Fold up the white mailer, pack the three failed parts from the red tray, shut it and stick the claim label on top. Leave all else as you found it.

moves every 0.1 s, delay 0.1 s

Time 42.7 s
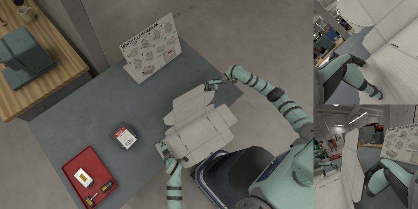C569 R579737355467556424408496538000t517537568i516533602m505537562e680734352 L519770277509599511553504416081t514508604i518411604m503410605e529720179

R497503521494513503500i499503501 Lm500524501
R497507519495513505500i499504501 L501510498t501486503
R496508515497511505500i500501501 L501507498
R494505511498505502500 L502507498499498498500t500487502
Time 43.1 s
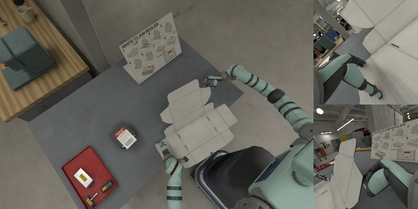C569 R578739365450548428417496555000t517537568i515539604m505537562e682737351 L518770278509599511554504416081t514507605i518411604m503413606e529720179

R490501508499500501500 L503507498499497498500t499491502m499519501
R486499508500497500500i500501500 L504508498498495498500t500493501m499514500
R484499510501495500500 L504508498499494498500t500495501m499511501
R483499511501494500500 L505508498499494498500t502497500m499509501
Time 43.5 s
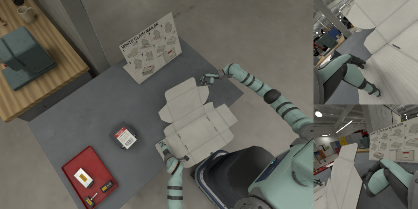C569 R573740369450546427416495554000t517537568i515539604m505537562e677737350 L519770278508599511558504419075t511503605i518411604m503420606e529721179

R482499511500494499500i500499500 L506508499498493498500t503499500m499506501
R482499510500494499500 L506508500499493498500t505501500m499504501
R484499509501495500500i500499500 L506508500499494499500t506502500m499503501
R488499506501497500500i500501500 L505508499499495498500t507503500m500502501
